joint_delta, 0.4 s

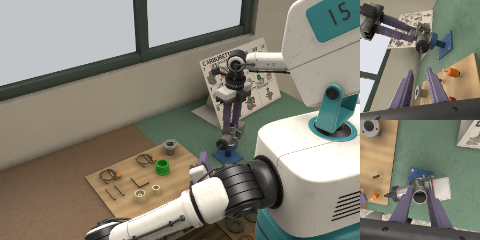R joints 103 6 -106 63 -72 84 -144, 545 -25 142, 0 0 -100, 31 -95 0, 34. L joints 27 63 -79 135 -52 -48 -145, 442 119 105, 89 -44 -15, -32 -34 -89, 31. Torso joints 388. Base. Camera -438 557 914, 78 -30 -55, -36 -93 1

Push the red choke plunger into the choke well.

R522497466509531477899466 L586658568459648855718500 B500500500
